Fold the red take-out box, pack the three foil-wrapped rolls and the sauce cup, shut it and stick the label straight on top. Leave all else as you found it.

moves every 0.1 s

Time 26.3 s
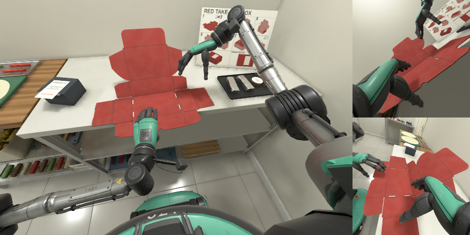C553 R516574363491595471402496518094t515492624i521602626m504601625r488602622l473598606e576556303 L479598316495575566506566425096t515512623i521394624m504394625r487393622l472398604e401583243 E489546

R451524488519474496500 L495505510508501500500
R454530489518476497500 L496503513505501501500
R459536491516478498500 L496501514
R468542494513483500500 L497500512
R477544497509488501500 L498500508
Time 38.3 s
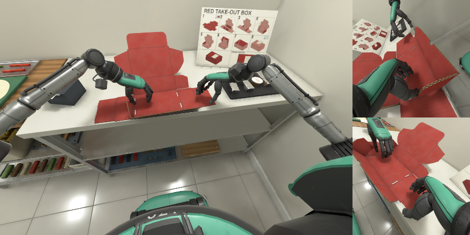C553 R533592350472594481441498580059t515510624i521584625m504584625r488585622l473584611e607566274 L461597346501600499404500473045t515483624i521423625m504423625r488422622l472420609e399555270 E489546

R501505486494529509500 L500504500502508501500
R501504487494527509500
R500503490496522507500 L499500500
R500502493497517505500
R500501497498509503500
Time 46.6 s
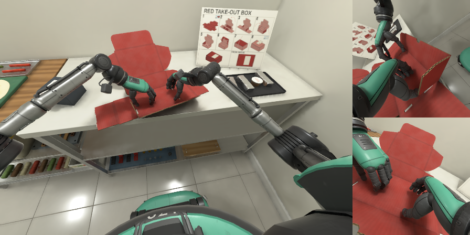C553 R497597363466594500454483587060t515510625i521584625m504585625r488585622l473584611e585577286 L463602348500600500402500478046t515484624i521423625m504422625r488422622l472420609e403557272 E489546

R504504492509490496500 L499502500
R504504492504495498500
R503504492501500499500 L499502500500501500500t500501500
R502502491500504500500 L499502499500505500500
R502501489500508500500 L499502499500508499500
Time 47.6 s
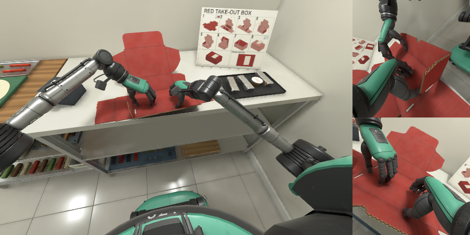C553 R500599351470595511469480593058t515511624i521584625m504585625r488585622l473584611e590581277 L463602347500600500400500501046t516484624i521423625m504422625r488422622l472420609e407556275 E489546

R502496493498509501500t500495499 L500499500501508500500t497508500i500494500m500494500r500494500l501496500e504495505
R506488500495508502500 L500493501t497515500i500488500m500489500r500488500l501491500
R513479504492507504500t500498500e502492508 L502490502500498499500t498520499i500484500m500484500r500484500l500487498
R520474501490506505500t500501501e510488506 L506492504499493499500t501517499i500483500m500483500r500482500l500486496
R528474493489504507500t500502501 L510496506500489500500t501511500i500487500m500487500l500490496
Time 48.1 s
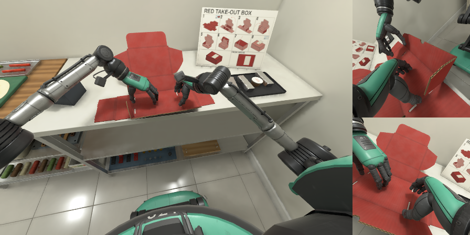C553 R506590350466594504483490598062t515508624i521584625m504585625r488585622l473584611e591580278 L465599348500600500400500500086t514505624i521403625m504404625r488403622l473405607e408555276 E489546

R534478483490501508500 L513498507500487500500t501505500m500492500r500492500l500493497
R536487475492499508500 L512500506500487500500
R535495472494498507500 L510501505500489500500l499497499
R529504474495498505500 L507501504500493500500
R521512479497498503500
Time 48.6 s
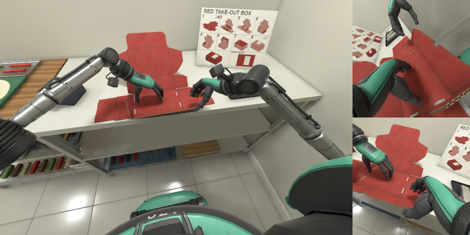C553 R521587338455589493482499598060t515509625i521584625m504585625r488585622l473584611e607573265 L469599352500600500402500482094t515508624i521399625m504399625r487398622l472399604e408555277 E489546

R512516487
R505516493499500501500
R501511497
hold
L500502500500499500500
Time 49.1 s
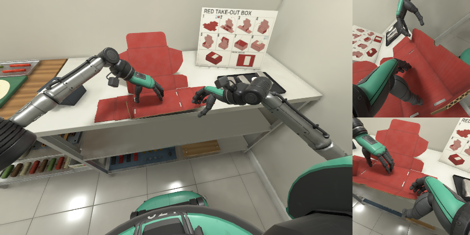C553 R524592335453588492482500598060t515509625i521584625m504585625r488585622l473584611e611572258 L469600352500600500402500482094t515508624i521399625m504399625r488398622l472399604e409555277 E489546

L500507500
L500510499
L500511499
L500508500
hold
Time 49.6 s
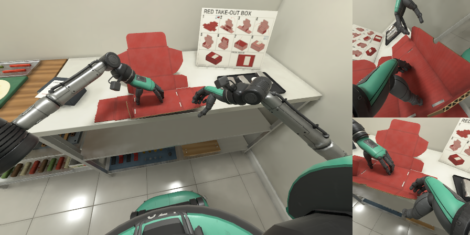C553 R524592335454588492482500598060t515509625i521584625m504585625r488585622l473584611e611572258 L470603352501600500402501481094t515508624i521399625m504399625r488398622l472399604e409557276 E489546

hold
hold
R500504509500498500500 Lt501499501
R499508516500497500500
R498509521500497500500
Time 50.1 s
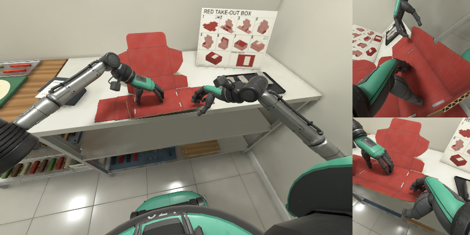C553 R523594339454588490479500598060t515509625i521584625m504585625r488585622l473584611e609573260 L470603352501600501402501481094t515508624i521399625m504399625r488398622l472399604e409557276 E489546

R496506521500498500500
R496504519 Lm499499501
R496502518
R497500525
R496499534
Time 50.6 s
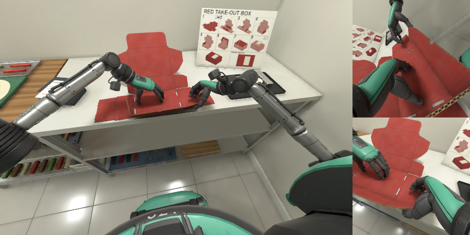C553 R522595350454588490478500597061t515508625i521584625m504585625r488585622l473584611e604575268 L470603352501600501402501481094t515508624i521399625m504399625r488398622l472399604e409557276 E489546

R491500536t500501500
R486500532 Lm500498501
R479499525
R474498519t501503500
R470497510
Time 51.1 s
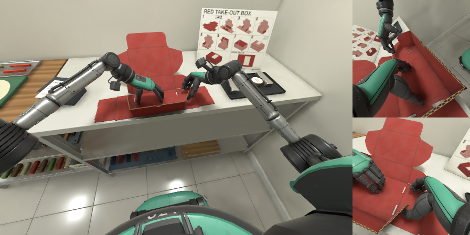C553 R512595363454588489477500597062t514508624i521584625m504585625r488585622l473584611e592577280 L470602352501600501402501481094t515508624i521399625m504399626r488398622l472399604e409557276 E489546

R468496501
R468497492t501503500
R470499485t502503500 Lm499498500
R476502482
R483504481
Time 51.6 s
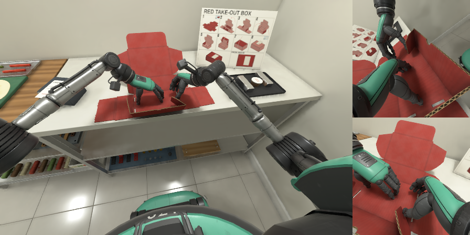C553 R498594358454588490478500597058t515511624i521584625m504585625r488585622l473584611e584580283 L470603352501600501402501481094t515508624i521399625m504399625r488398622l472399604e409557276 E489546

R490505483 Lm499498500
R494505486t501499500
R497503492
Rt501498500 Lm499497501
R500501500
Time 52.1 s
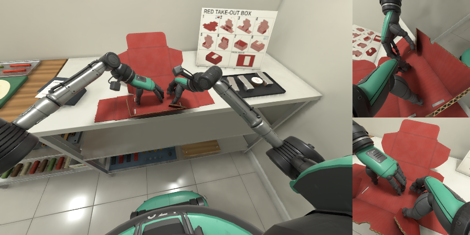C553 R495596353454588490478499597058t516511624i521584625m504585625r488585622l473584611e584582280 L470603352501600501402501481094t515508624i521399625m504399625r488398622l472399604e409557276 E489546

Rt500497500
Rt500497500
R500500501
Rt500497500
R501500501
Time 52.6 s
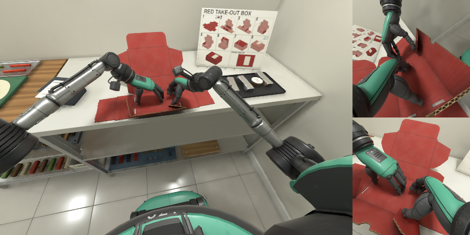C553 R496596353454588490478500597060t516510624i521584625m504585625r488585622l473584611e584582280 L470602352501600501402501481094t515508624i521399625m504399626r488398622l472399604e409557276 E489546

R508500510t499498500
R518499520t499498500
R531498527 Lt501500500
R541499528
R548500526t500501500
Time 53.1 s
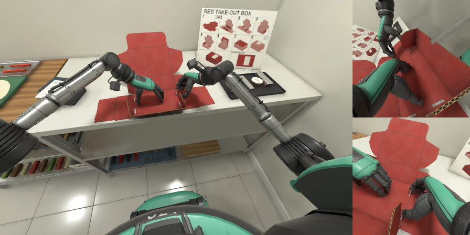C553 R509595363454588490478500597061t515508624i521584625m504585625r488585622l473584611e588579281 L470602352501600501402501481094t515508624i521399625m504399626r488398622l472399604e409557276 E489546

R550500523 L500506500
R544500528 Lm498497500
R534501537
R520501547
R508502552
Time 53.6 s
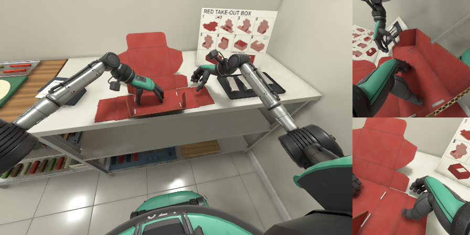C553 R526595381454588489477500597060t515509624i521584625m504585625r488585622l473584611e590574286 L469603352501600501402501481094t515508624i521399625m504399625r488398622l472399604e409557276 E489546

R490503545
R475505531 Lm499497500
R465506513 Lm499497500
R464506497
R478502482
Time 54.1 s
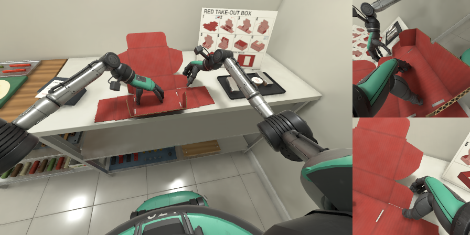C553 R514598389454588489477500597060t515509624i521584625m504585625r488585622l473584611e576571295 L470603352501600501402501481094t515508624i521399625m504398625r488398622l472399604e409557276 E489546

R497498473
R511495468
R513496466
R508498467e527504479 Lm500497500
R502499468
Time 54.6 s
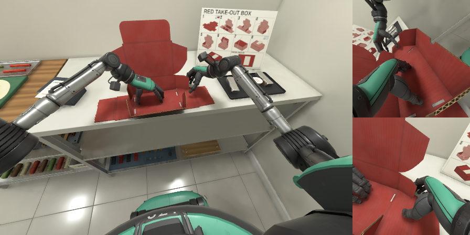C553 R517596373454588491478499598061t515509624i521586625m504585625r488585622l473584611e587575286 L469603352501600501402501481094t515508624i521399625m504398625r488398622l472399604e409557276 E489546

R494499470
R488497472
R480495479i501497501 Lm499498501
R473494486
R467496494i501496501
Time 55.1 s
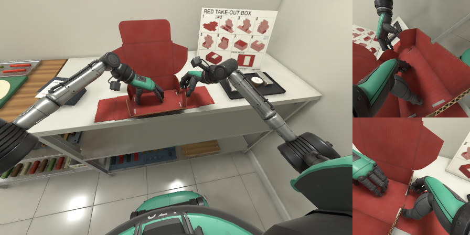C553 R508593362454588490478499598061t515509624i521585626m504585625r488585622l473584611e590577281 L469602352501600501402501481094t515508624i521399625m504399625r488398622l472399604e409557276 E489546

R465499501
R469503506i500498500
R475505510
R482506511
R487506511i500501499
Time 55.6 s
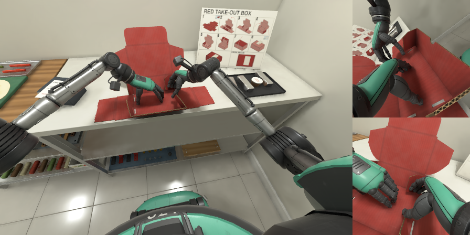C553 R495595365454588490478500597059t515509624i521582626m504585625r488585622l473584611e579579287 L470602352501600501402501481094t515508624i521399625m504398625r488398622l472399604e409557276 E489546

R492505508i500502499 Lt501499500
Ri500503499
hold
Ri500502500 Lm500498500
hold
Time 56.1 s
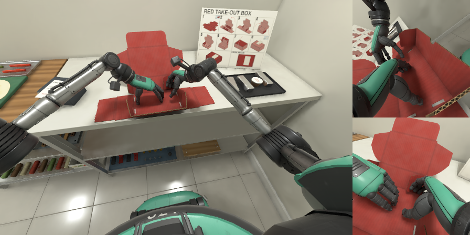C553 R494596367454588490478500597060t515509624i521584625m504584625r488585622l473585611e577579288 L470603352501600501402501481094t515508624i521399625m504398625r488398622l472399604e409557276 E489546

hold
Ri500501501
R501501501
hold
Ri500501500
Lm500499501
Lt500499501
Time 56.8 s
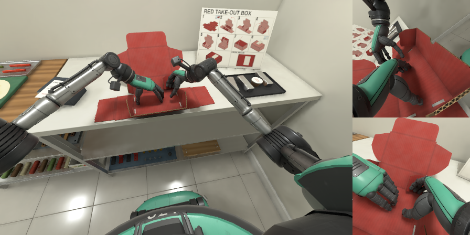C553 R494596367454588490478500597060t515509624i521584626m504584625r488585622l473585610e577579288 L470603352501600501402501481094t515508624i521399625m504398625r488398622l472399604e409557276 E489546

R502497499
R505488497500499498500l500503499 Lm499499501
R510476494501497497500
R515465494502493495500
R521460494502489494500 L500504499t500495500i500505500m500504500r500503500l501503502
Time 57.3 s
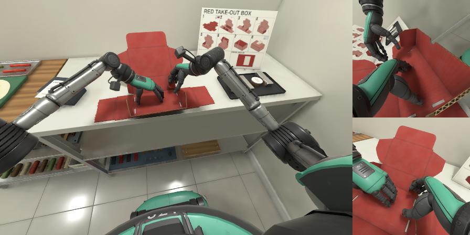C553 R499585364459591489472499596061t515509624i521585626m504584625r488585622l473585610e580576289 L470602352501600501402501481094t515508624i521399625m504399625r488398622l472399604e409557276 E489546

R527460494503484494500l499503499 L500498497t500490500i500511500m500510500r500509500l501508504
R531467492506479495500i500499500 L501494490500499501500t500488500i500512500m500512500r500511500l501509504
R535478488509476497500 L502493476501498501500t500488500i500511500m500512500r500511500l500508503
R537490483511473498500 L503496464501497500500t500488500i500512500m500512500r500511500l500510502e473502479
R539499480513471499500 L503499461t500488500i500511500m500512500r500511500l500511501
